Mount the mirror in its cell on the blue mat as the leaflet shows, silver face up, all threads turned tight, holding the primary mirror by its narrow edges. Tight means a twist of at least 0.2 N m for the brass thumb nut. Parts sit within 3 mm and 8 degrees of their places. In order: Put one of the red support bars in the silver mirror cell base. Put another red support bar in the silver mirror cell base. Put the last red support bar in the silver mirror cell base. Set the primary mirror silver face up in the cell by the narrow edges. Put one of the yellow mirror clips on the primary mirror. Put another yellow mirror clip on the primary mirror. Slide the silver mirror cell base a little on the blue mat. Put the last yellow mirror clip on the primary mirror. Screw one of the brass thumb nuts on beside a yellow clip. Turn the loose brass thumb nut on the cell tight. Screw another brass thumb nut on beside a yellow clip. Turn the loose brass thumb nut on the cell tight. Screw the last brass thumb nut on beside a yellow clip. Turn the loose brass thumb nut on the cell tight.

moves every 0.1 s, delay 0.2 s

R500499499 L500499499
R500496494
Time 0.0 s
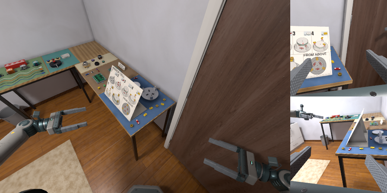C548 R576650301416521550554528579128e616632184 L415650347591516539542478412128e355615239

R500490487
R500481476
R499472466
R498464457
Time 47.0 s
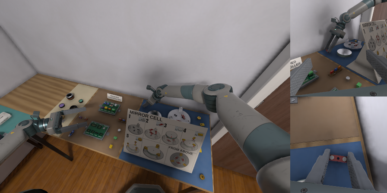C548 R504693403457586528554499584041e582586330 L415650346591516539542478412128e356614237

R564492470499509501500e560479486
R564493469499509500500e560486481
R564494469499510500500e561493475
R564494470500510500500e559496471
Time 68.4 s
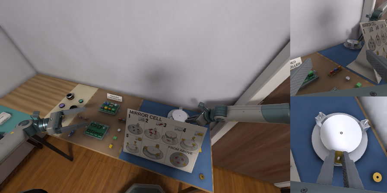C548 R575687362466586537573500568017e646572294 L415650346591516539542478412128e355614238

hold
hold
R500498499
R503494494e501492501
R506491488499499500500e506490495
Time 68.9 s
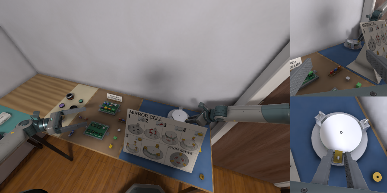C548 R575687362466586537573500568027e646572294 L415649346591516539542478412128e355614238

R514493476498495498500e510487490
R520500465496490496500e512489486
R523506458494484493500e511491486
R523511457493480492500e509494488
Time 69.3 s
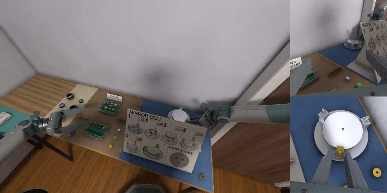C548 R579685356466588534570500572027e649568291 L415649346591516539542478412128e355614238

R521515459493479491500e507503488
R519520462494480492517e505510489
R514524472495484493500e501515494
R509526482497489495500e497518499
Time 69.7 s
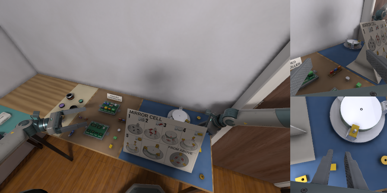C548 R586690343469593520552499585039e652568286 L415649346591516539542478412128e355614238

R504519492e496513502
R502510496499498499500e496509503
hold
hold
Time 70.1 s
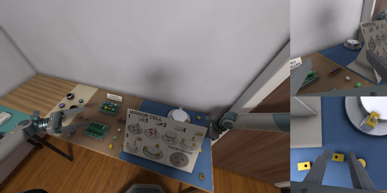C548 R589697338471595514544500590044e651573286 L415649346591516539542478412128e355614238

hold
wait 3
R499503500
R499506500
R499508500
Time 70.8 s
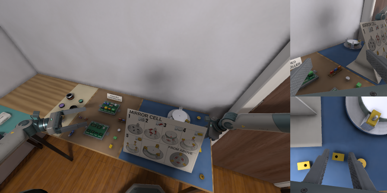C548 R589697338471595514544500590044e651573286 L415649346591516539542478412128e355614238

R500508499
R500505499
hold
hold
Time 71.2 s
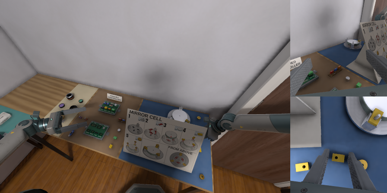C548 R588700338471595514544500590044e650575287 L415649346591516539542478412128e355614238

hold
R500500499501500500460
R500500499501500500460
R500499499500500500460
R500499499
hold
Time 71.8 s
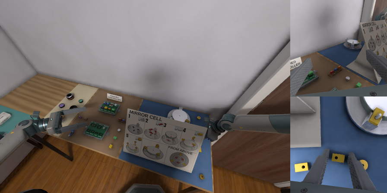C548 R588700339471595515544500590044e650575287 L415649346591516539542478412128e355614238

hold
R500499499500500500472
hold
R500495499
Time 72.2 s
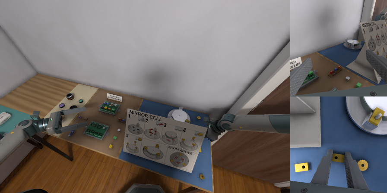C548 R588700339471595514544500590028e650575287 L415649346591516539542478412128e355614238

R501487500
R502475503501502500500
R504464509501506500500
R503457518500512500500
R499456529500518500500e501482504
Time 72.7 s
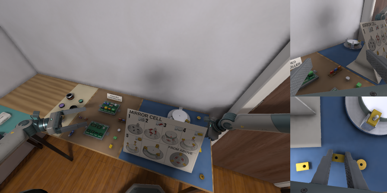C548 R589695339471595515545500589028e652572285 L415649346591516539542478412128e355614238

R489462536500522500500
R477471538500524500500
R467480535500524500500
R462487532500524500500
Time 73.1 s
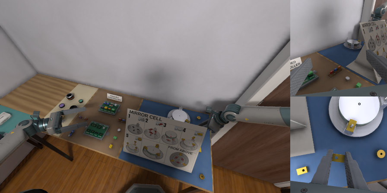C548 R587682349475595520562500579028e652567287 L415649346591516539542478412128e355614238

R459491528501524500500
R457493527501525500500e471513534
R454494526501525500500
R451495527501525500500
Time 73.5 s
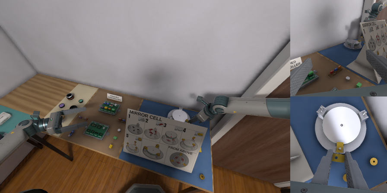C548 R575678359481595526581500559028e644571297 L415649346591516539542478412128e355614238

R449497525500523500500
R448500521501521500500e454518537
R455505515501517500500
R467511508501511500500
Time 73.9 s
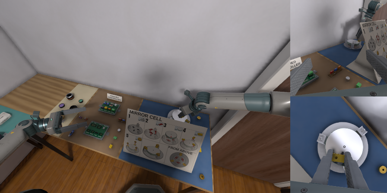C548 R557677368490595530595500532028e631577309 L415649346591516539542478412128e355614238

R482513504500506501500
hold
hold
hold
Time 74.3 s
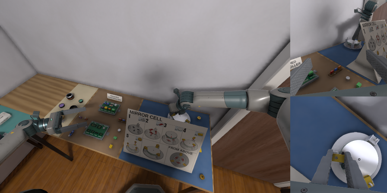C548 R549680371493595532597499523028e623581314 L415650346591516539542478412128e355614237

hold
hold
R500501498
R501502498501501499500
R501504498
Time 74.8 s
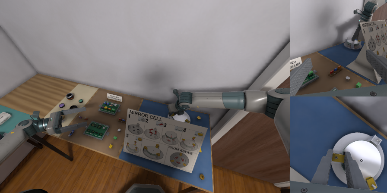C548 R548681371492595532597500523028e623582314 L415649346591516539542478412128e355614238

R501505499
R500506499
R501507500
R501507499
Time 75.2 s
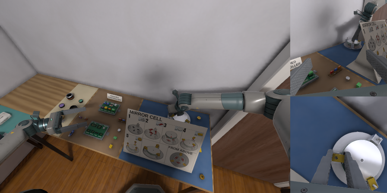C548 R548682371494594532598499522028e622583314 L415649346591516539542478412128e355614238

R501507499
R501506499
R501505499
R501503499
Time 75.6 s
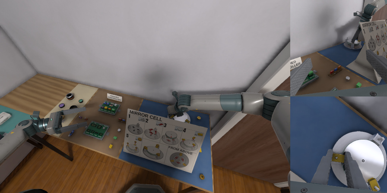C548 R548685371494594532598499522028e621585314 L415649346591516539542478412128e355614238

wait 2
R501500499
R501498499
hold
R501499499500499501500
R501500499
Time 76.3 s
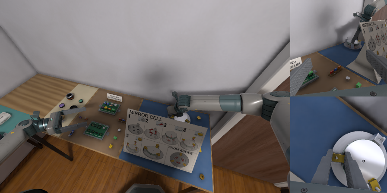C548 R548685371494594532598499522028e621585314 L415650346591516539542478412128e355614238

R501502499
R501502499500500500500
hold
hold
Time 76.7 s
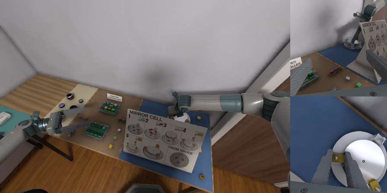C548 R549686371493594532597500523028e622585314 L415649346591516539542478412128e355614238

hold
R501500499495500499500
R501500498490500498500
R501501499490500498500
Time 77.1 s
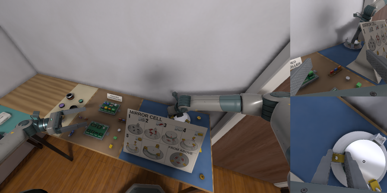C548 R549686371493594532597500522028e621585314 L415649346591516539542478412128e355614238

hold
R500501499
R500500500
R501501500503500500500
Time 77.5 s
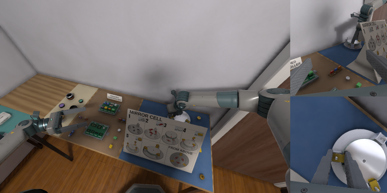C548 R549687371495597523597500523028e618584316 L415650346591516539542478412128e355614237

R501501500505500501500e502502498
R501501499507500502500
R501500498508500502500
R501500498
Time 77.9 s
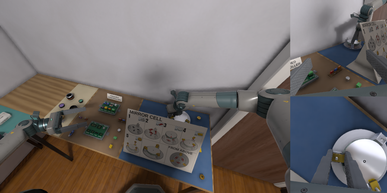C548 R549687371495596526597499523028e619584316 L415649346591516539542478412128e355614238

hold
hold
hold
R501500499500500500510
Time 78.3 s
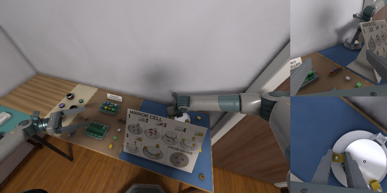C548 R548687371493595532597499522028e620585314 L415649346591516539542478412128e355614238

hold
hold
hold
R500497499
